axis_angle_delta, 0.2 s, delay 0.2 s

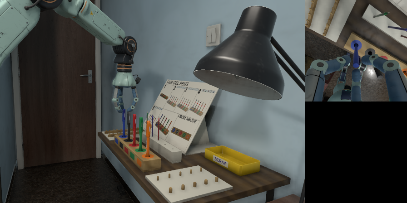R 504 107 153, -1 0 -100, -20 -98 0, 25, tips 0 -21 146, 18 10 146, -18 10 147. Base. Camera 31 -698 309, 60 79 -13, 79 -61 2

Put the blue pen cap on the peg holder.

position: 0.0 0.0 -1.1; rotation: 0.20 -0.98 0.06 0.1; gripper: 2.4; thumb: 0.0 0.2 0.0; index: -0.2 -0.1 0.0; middle: 0.2 -0.1 0.0
